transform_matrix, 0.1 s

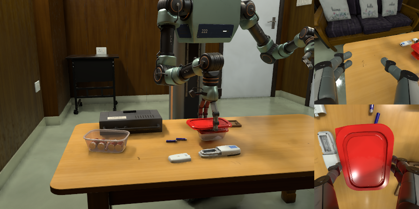R 428 -279 83, 0 0 -100, -96 29 0, 111, tips 0 -65 146, 12 62 147, -12 62 147. L 541 236 283, 64 -53 -56, -64 -77 0, 68, tips 0 43 146, 12 -42 147, -12 -43 147. Base. Camera 1247 -982 420, -84 48 -24, 50 87 0
right matrix: -0.290 -0.957 0.002 0.428 -0.957 0.290 -0.002 -0.279 0.001 -0.002 -1.000 0.083; gripper: 0.111; thumb: 0.000 -0.065 0.146; index: 0.012 0.062 0.147; middle: -0.012 0.062 0.147
left matrix: 0.427 -0.643 0.635 0.541 -0.358 -0.766 -0.535 0.236 0.831 0.001 -0.557 0.283; gripper: 0.068; thumb: 0.000 0.043 0.146; index: 0.012 -0.042 0.147; middle: -0.012 -0.043 0.147
base: 0.000 0.000 0.000

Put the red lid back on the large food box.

right matrix: -0.290 -0.957 0.001 0.450 -0.957 0.290 -0.001 -0.317 0.000 -0.001 -1.000 0.103; gripper: 0.096; thumb: 0.000 -0.036 0.148; index: 0.012 0.037 0.149; middle: -0.012 0.041 0.149
left matrix: 0.427 -0.643 0.636 0.541 -0.357 -0.766 -0.535 0.236 0.831 0.001 -0.557 0.283; index: 0.012 -0.043 0.147; middle: -0.012 -0.042 0.147
